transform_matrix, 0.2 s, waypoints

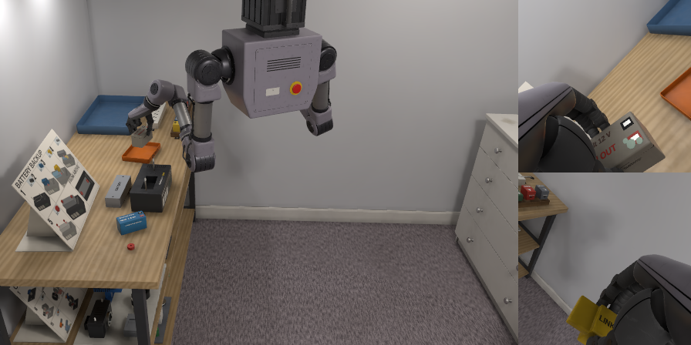R 469 -350 282, -1 0 -100, 97 -26 -1, 28, tips 15 25 124, 22 68 125, 5 68 125, -12 43 56, -28 40 51. L 403 349 231, -1 0 -100, -67 -74 0, 39, tips 15 -21 124, 23 -74 125, 5 -74 125, -12 -43 56, -28 -40 51. Base. Camera -1411 810 1099, 76 -42 -50, -47 -88 4
right matrix: 0.257 0.966 -0.006 0.469 0.966 -0.257 0.000 -0.350 -0.002 -0.006 -1.000 0.282; gripper: 0.028; thumb: 0.015 0.025 0.124; index: 0.022 0.068 0.125; middle: 0.005 0.068 0.125; ring: -0.012 0.043 0.056; little: -0.028 0.040 0.051
left matrix: 0.740 -0.673 -0.006 0.403 -0.673 -0.740 -0.001 0.349 -0.004 0.005 -1.000 0.231; gripper: 0.039; thumb: 0.015 -0.021 0.124; index: 0.023 -0.074 0.125; middle: 0.005 -0.074 0.125; ring: -0.012 -0.043 0.056; little: -0.028 -0.040 0.051
base: 0.000 0.000 0.000

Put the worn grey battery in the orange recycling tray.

right matrix: 0.257 0.966 -0.005 0.470 0.966 -0.257 0.000 -0.350 -0.001 -0.005 -1.000 0.282; gripper: 0.013; thumb: 0.019 0.057 0.112; index: 0.021 0.050 0.120; middle: 0.005 0.052 0.119; ring: -0.012 0.042 0.056; little: -0.027 0.040 0.051
left matrix: 0.697 -0.717 -0.007 0.444 -0.717 -0.697 -0.001 0.340 -0.004 0.005 -1.000 0.221; gripper: 0.023; thumb: 0.019 -0.057 0.111; index: 0.022 -0.055 0.120; middle: 0.005 -0.054 0.118
